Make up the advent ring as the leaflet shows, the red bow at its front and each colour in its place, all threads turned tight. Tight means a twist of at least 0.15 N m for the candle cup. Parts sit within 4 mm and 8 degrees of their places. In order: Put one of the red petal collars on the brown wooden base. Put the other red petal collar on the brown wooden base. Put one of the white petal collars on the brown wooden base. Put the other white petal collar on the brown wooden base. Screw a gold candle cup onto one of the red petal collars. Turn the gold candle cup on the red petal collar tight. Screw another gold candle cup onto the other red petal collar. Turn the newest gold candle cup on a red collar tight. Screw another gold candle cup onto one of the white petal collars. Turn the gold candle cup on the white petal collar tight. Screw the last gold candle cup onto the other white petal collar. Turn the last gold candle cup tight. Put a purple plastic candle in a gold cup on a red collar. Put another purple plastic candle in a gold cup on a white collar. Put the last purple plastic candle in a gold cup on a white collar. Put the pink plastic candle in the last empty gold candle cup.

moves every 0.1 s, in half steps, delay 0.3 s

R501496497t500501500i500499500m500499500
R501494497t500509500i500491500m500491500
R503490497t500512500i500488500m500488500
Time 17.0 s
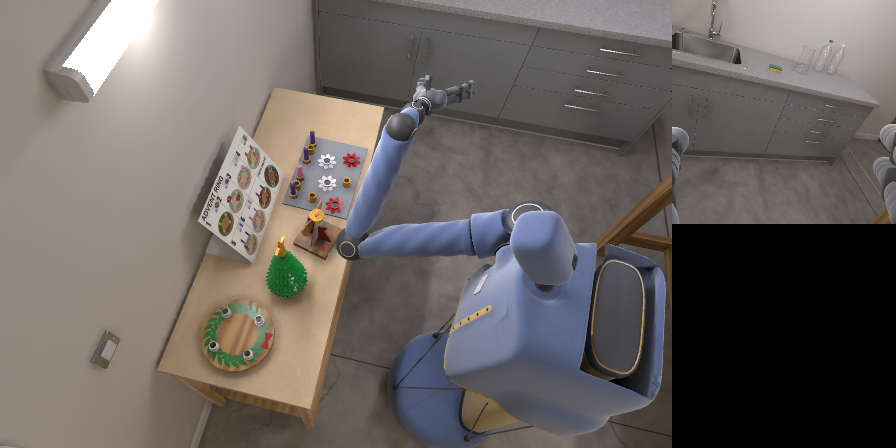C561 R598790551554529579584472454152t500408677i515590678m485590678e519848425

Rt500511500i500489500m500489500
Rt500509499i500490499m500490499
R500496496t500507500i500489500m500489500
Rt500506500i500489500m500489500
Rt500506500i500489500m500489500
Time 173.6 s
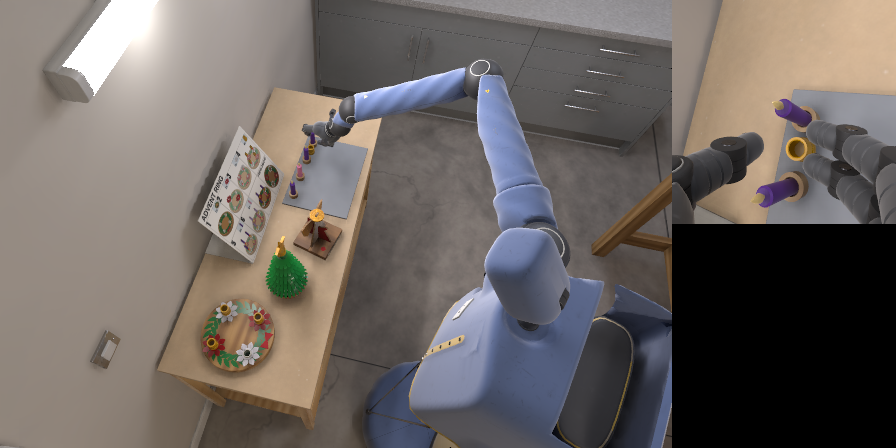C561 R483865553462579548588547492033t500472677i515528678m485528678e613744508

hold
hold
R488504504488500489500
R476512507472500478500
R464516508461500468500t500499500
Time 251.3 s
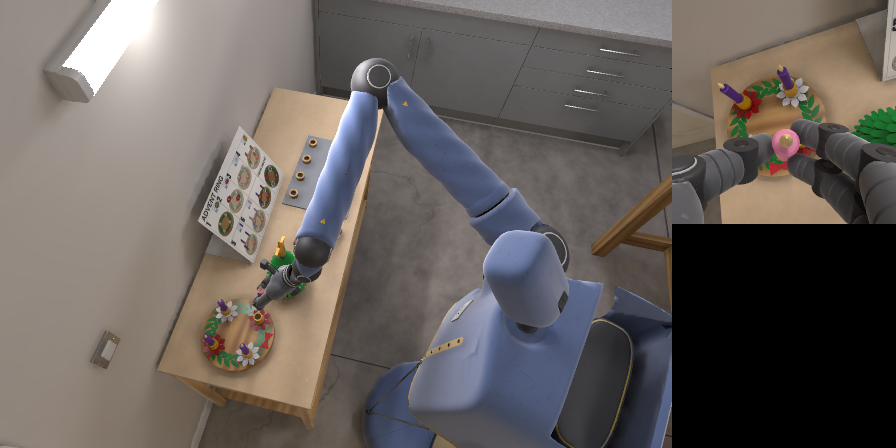C561 R448829367447585505544522587010t500482676i515514678m485514677e521702452

R476592500519506496500e438576436
R487568502512504499500e465574478
R497538502
hold
R502500496
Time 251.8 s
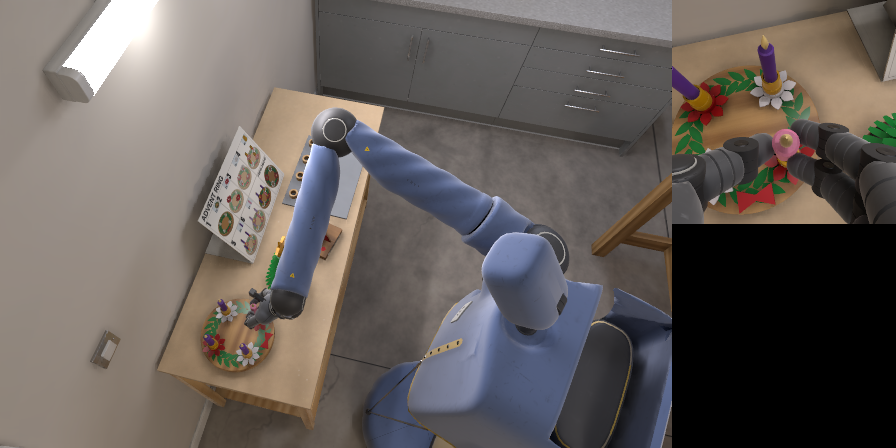C561 R440855367451584523549505587010t500482676i515514678m485514677e502718432

hold
hold
hold
R501500497i500492497m500497500
hold
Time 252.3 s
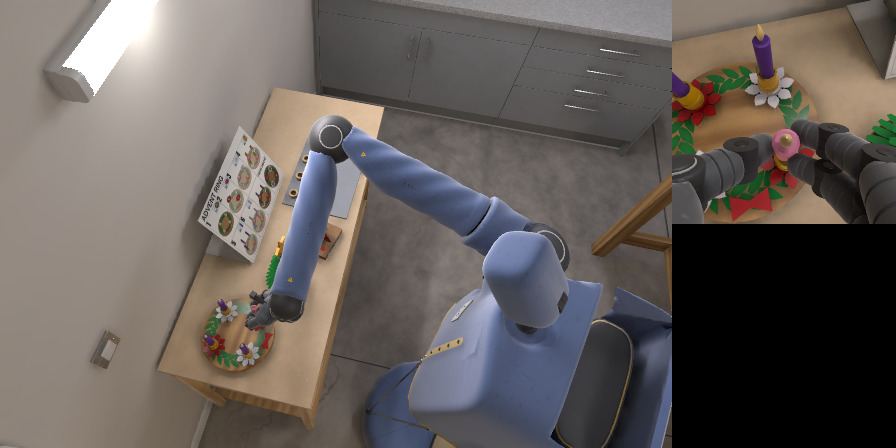C561 R440857367450583524549505587010t500482676i515514678m485514677e501720432

R501500497
hold
hold
R502500496501500494500
R502502496500500490500
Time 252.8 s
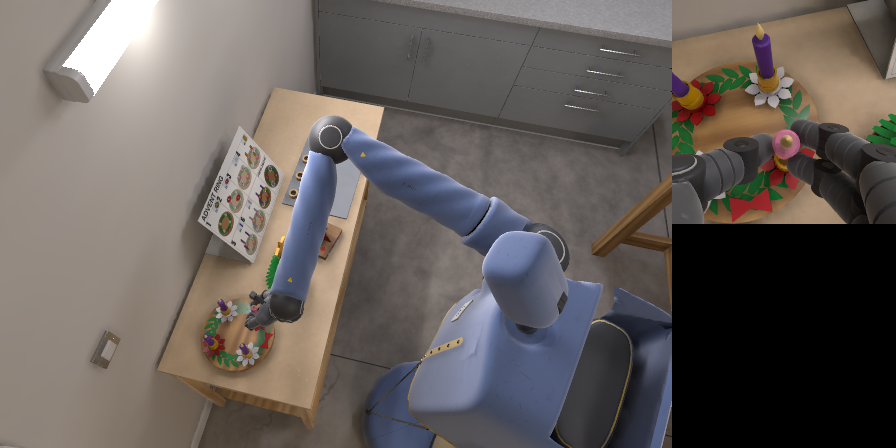C561 R440857367450583524549505587010t500482676i515514678m485513678e501721432

R501502497500500490500
R502504499500500493500
R502508499501500494500
R501512497501500497500
R501514497
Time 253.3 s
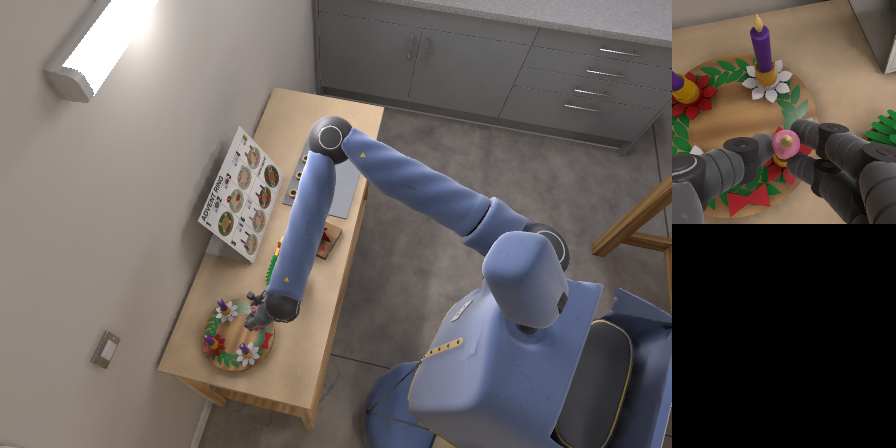C561 R440858367455586524550502587010t500482676i515514678m485513678e501721431

R501516497
R501518497
R502518496
R502510496
hold
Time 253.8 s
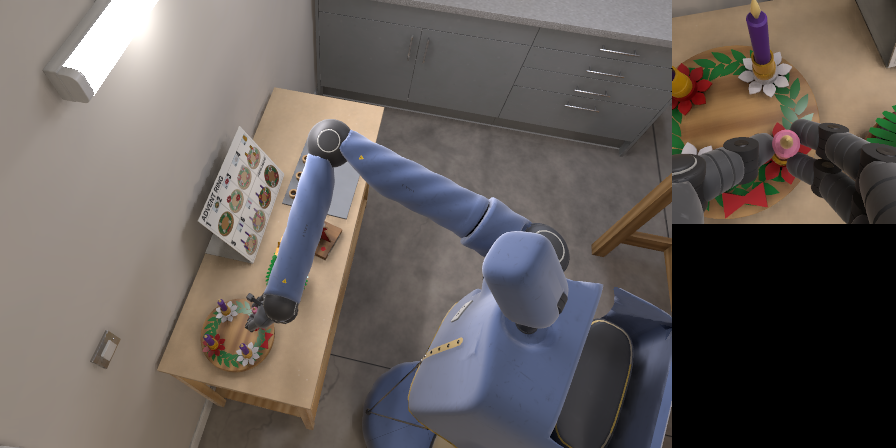C561 R440863367456587524550501587010t500482676i515514678m485513678e500725431

hold
R502502499
Rt500505499i500494498
Rt500502499i500498499m500499499
Rt500499500i500501500m500501500
Rt500498500i500502500m500503500
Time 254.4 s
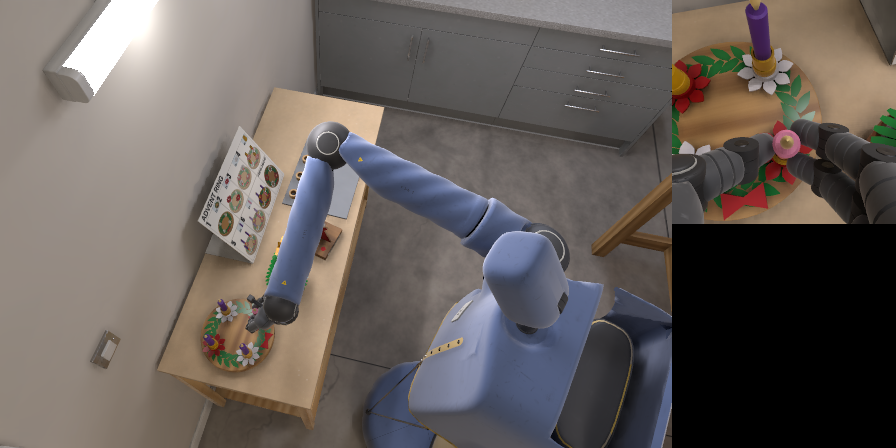C561 R440864367456587524550501587009t500482676i515514678m485513678e500726431

Rt500497500i500503500m500504500
Rt500496500i500504500m500505500
Rt500491500i500511499m500512500
Rt500493500m500510500
Rt500496500i500507500
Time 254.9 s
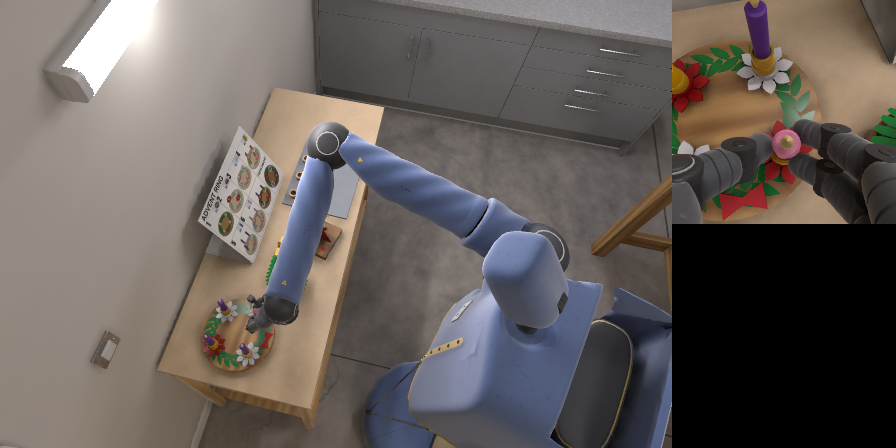C561 R440864367456587524550501587015t500479676i515517678m485516678e500726431

hold
R502496496
R509484492
R518470487t500495500i500504500m500505500
R528456481t500487500i500513500m500513500
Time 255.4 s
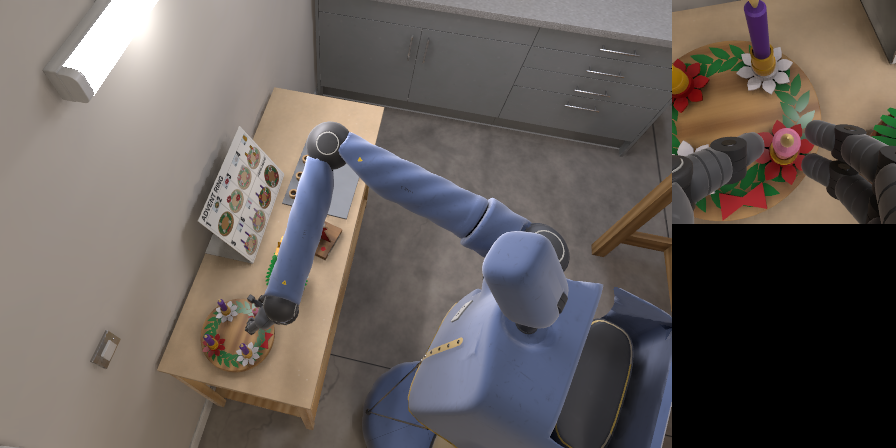C561 R440864367456587524550501587032t500472676i515527678m485527678e500726431

R536448478500500500500t500482500i500518500m500518500
R541438479497498502500e517454510
R546430485491498504500e532450536
R555414499483496507500e561448582
R561404511477494509500e588454617
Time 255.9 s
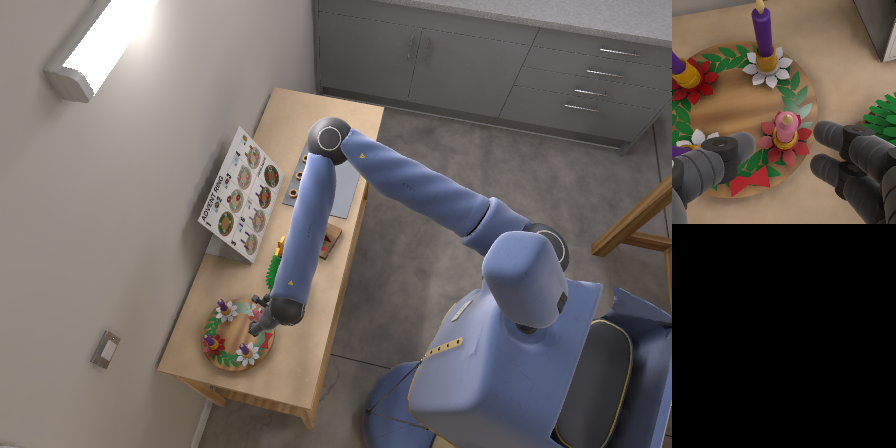C561 R447855363456587523549502587059t500458677i515540678m485540678e502717431

R560402520475492510500t500499500e604460625
R554412521478492508500
R539434517483494504500
R523456509489498502500
R510480500
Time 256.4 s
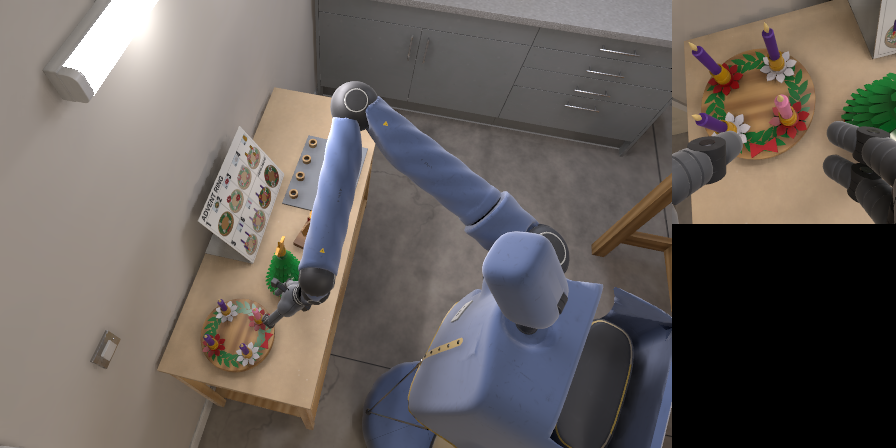C561 R461832365448585507544520588069t500453676i515545678m485545678e522704455

hold
hold
hold
hold
hold
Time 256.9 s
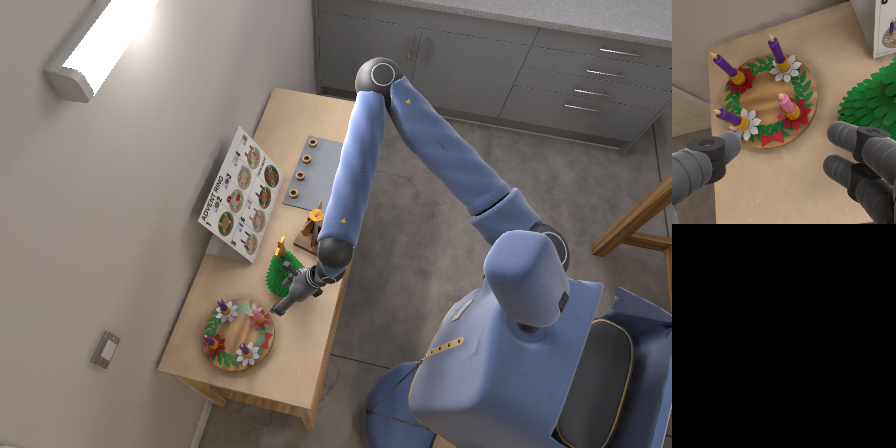C561 R465824367447585500542526587069t500453676i515545678m485545678e529703461

hold
R502496496
hold
hold
hold
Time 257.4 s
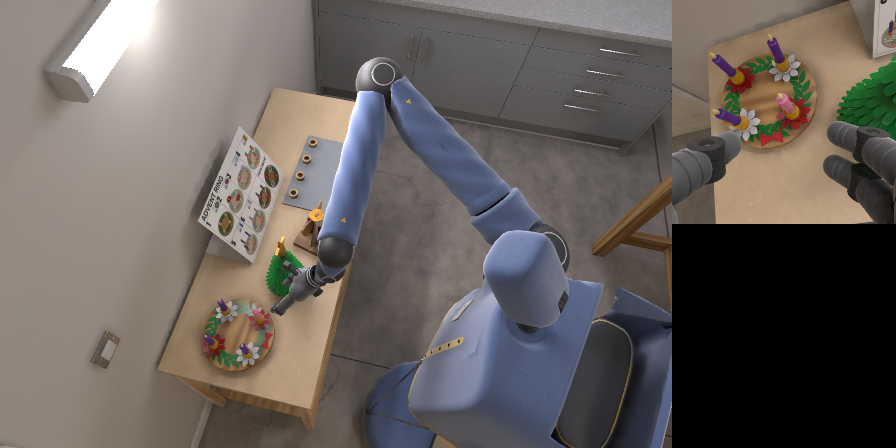C561 R465824367447585500542526587069t500453676i515545678m485545678e530702462

hold
hold
hold
hold
hold
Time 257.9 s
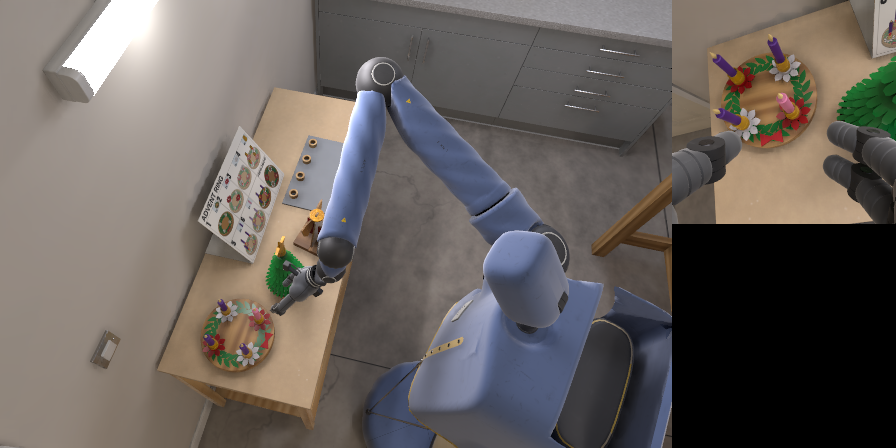C561 R466824367447585500542526587069t500453676i515545678m485545678e530702462

hold
hold
hold
hold
hold
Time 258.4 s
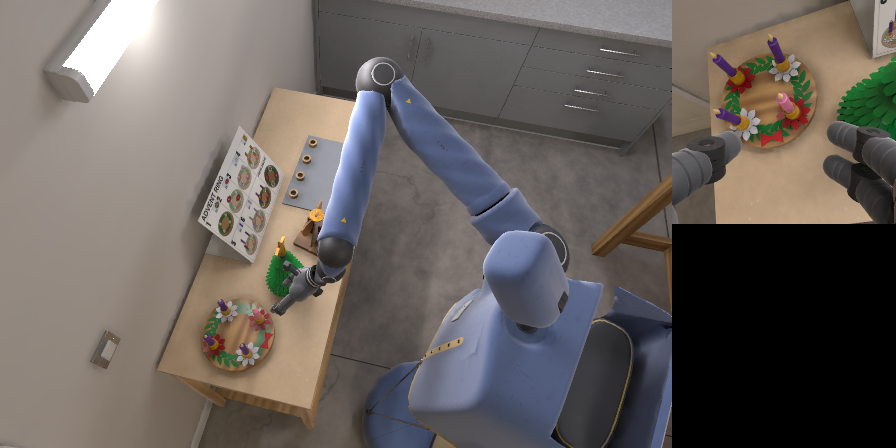C561 R466824367447585500542526587069t500453676i515545678m485545678e530702462

done
